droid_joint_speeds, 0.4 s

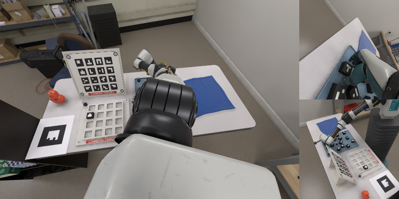R joints 2 55 43 34 -93 115, 106 -722 31, -9 20 -98, -90 -44 0, 36, tips 15 12 124, 15 82 125, 6 43 74, -10 40 66, -22 39 59. Torso joints 415. Base. Head -75 57. Camera 11 -75 724, 14 -52 -84, -97 -26 1

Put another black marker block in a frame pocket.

[0.04, -0.02, -0.06, -0.04, 0.02, -0.03, 0.67, 0.000, 0.014, 0.000, -0.001, -0.012, 0.000, 0.000, 0.000, 0.000, 0.000, 0.000, 0.000, 0.000, 0.000, 0.000, 0.000, 0.000, 0.000, 0.000, 0.00, 0.00]
